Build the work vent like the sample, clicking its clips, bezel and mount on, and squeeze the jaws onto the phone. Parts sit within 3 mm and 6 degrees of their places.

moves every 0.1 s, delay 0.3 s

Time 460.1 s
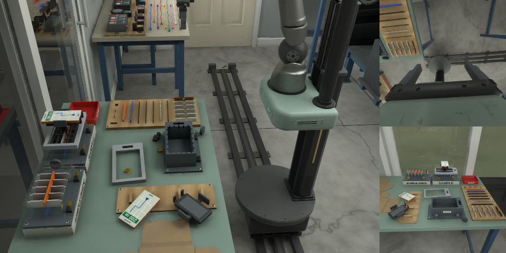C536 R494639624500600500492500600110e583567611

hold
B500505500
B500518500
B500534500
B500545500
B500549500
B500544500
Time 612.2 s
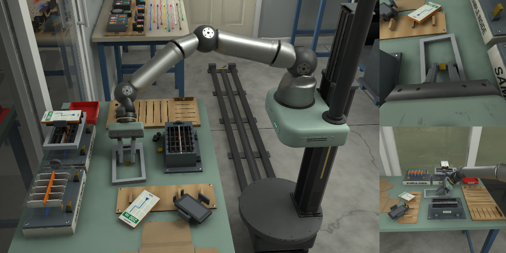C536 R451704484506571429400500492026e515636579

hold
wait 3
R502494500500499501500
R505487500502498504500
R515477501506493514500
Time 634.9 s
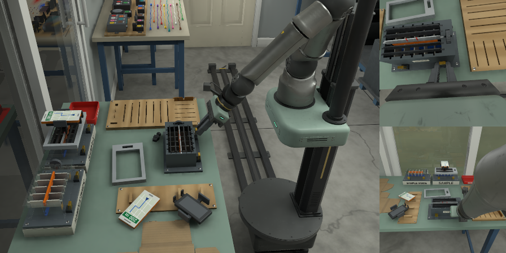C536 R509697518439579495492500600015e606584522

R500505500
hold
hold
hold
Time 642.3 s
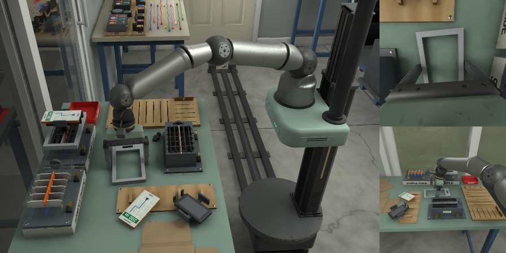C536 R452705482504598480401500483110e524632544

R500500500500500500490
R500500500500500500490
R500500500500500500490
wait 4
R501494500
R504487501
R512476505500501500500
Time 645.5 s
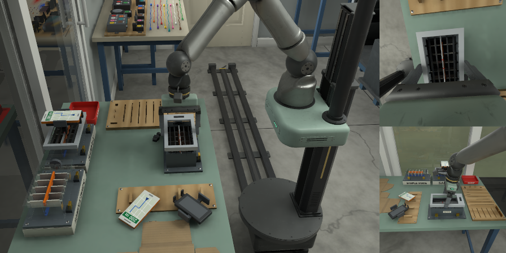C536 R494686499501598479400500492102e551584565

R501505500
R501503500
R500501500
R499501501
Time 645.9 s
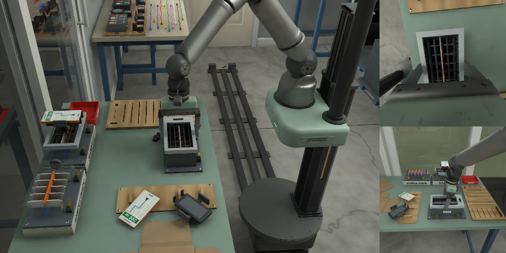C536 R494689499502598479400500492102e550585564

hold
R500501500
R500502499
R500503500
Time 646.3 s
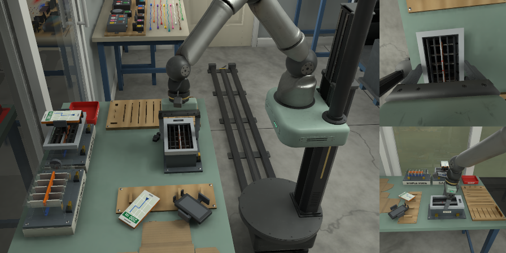C536 R494690499502598479400500492102e550586564

hold
hold
hold
hold
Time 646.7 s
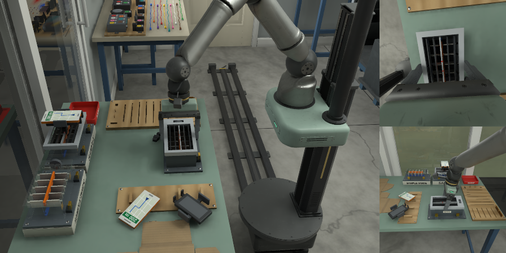C536 R494690499502598479400500492102e549586564

hold
R500501500
R500502500
R500505499
R500507499
R500511499
R500515498499500500500
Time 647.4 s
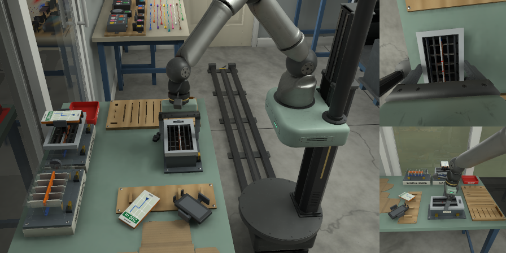C536 R494691499502598479400500492102e549586564

R500518498
R500520498
hold
hold
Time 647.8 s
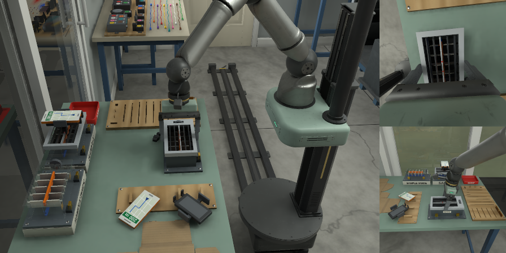C536 R494691499502598479400500492102e548586564

R499512499
R499504500
R499501500
R499498500
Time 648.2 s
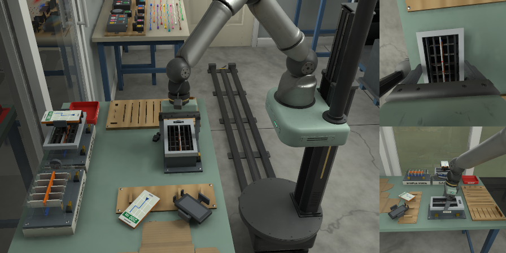C536 R494691499502598478400500492102e549586564

hold
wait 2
R499499500500500500510
R499500500
hold
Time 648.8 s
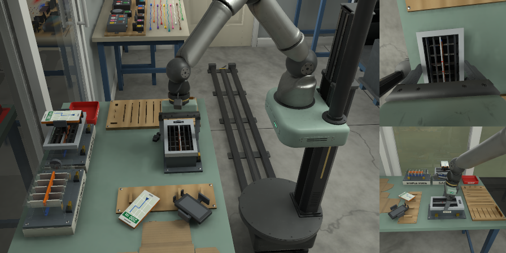C536 R494691499502598478400500492102e549586564

hold
hold
hold
hold
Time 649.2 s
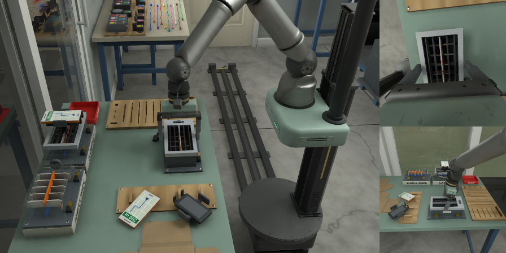C536 R494691499502598478400500492110e549586564

R500496501
R500490502500501500497
R499482503501503500500
R496479505502508499484
R492487508503520497500
R488497511504530495485
R486501512505535495500
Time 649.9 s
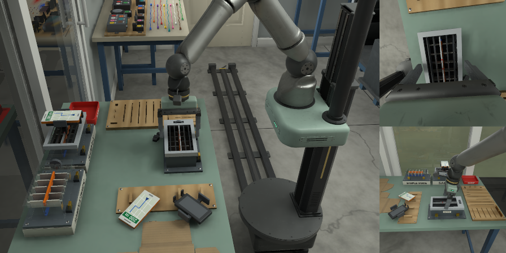C536 R493685500501598479400500496093e552584565

R485501512505536495489
R485501512505536495500
R485501513505536495493
R486501513505536496500
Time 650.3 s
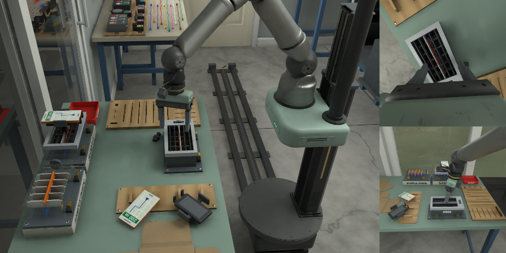C536 R488684505500599485409506541065e552584561

R486501512505536498497
R486501512505536498500
R486501513505537498500
R486502513505536499500
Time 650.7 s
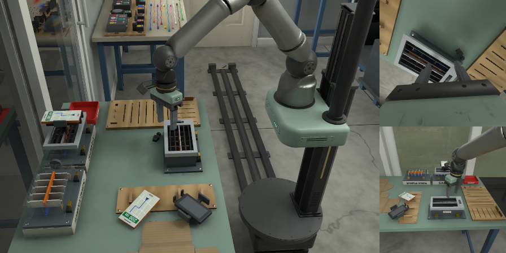C536 R481684511501600493444506583055e551587556

R486501512505536500500
R487503512505534500500
R489507510504530500500
R493517506502519500500
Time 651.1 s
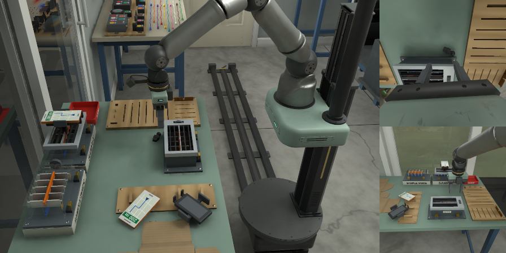C536 R475684516501600500497500600055e549590551

R497526503501508500500
R499524502
R500516501
R500508500500500500500
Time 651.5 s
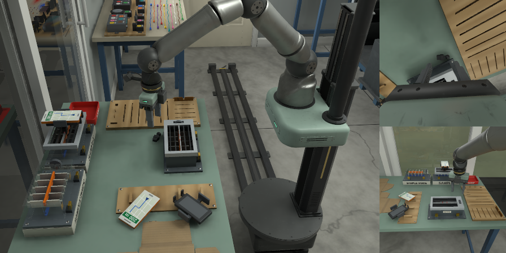C536 R471690520502600505533495594055e546594547

R500503500
hold
hold
hold
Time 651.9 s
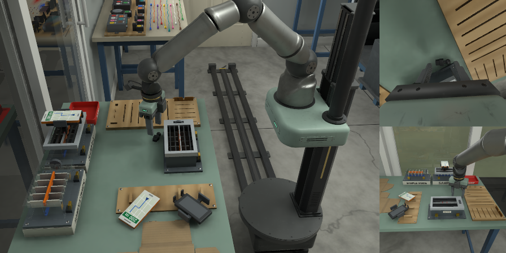C536 R471696520502600505534495594055e545596547

R501505501500500501500
R501511502
R500515501499501501500
R500516501
R500514501500500500500
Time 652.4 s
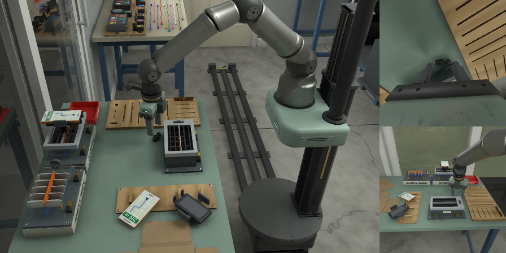C536 R471697520501600505534495594055e545596547

R500512500
R500509500
R501505500
hold
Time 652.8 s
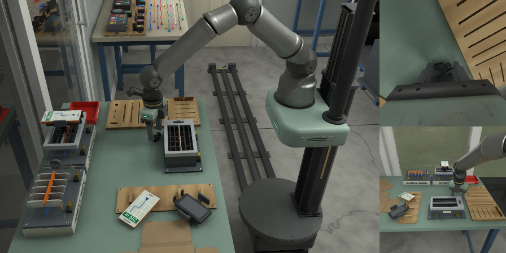C536 R471704521501600504535496594055e543599546

hold
R500500500500500500460
R500500500500500500460
R500500501500500500460
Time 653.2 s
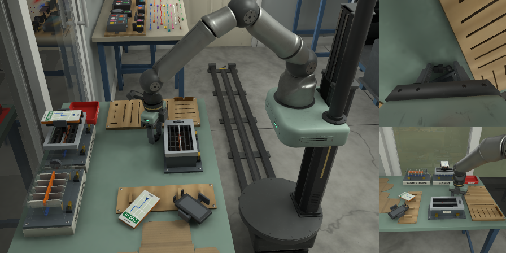C536 R471706521501600504535496594055e542599546

R500500501500500500490
R500500500500500500490
R500500500500500500490
hold
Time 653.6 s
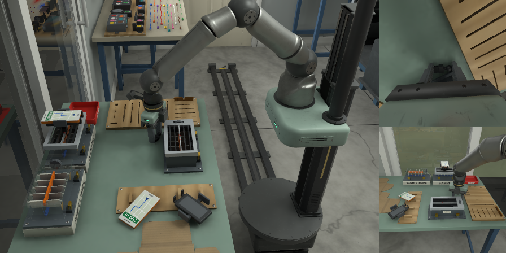C536 R471706521501600504535496594045e542599546

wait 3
R499496499500499500500
R497492498500496500500
R490490494500486500500
R482491490501476499500
R480495489501474499500
R483499490500477500500
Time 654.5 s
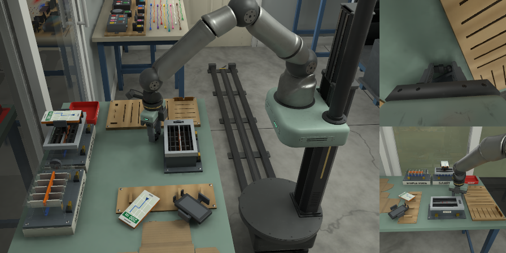C536 R470703520501600504530496595045e542599546

R490504494500486500500
R496508497500495500500
R499507499
hold
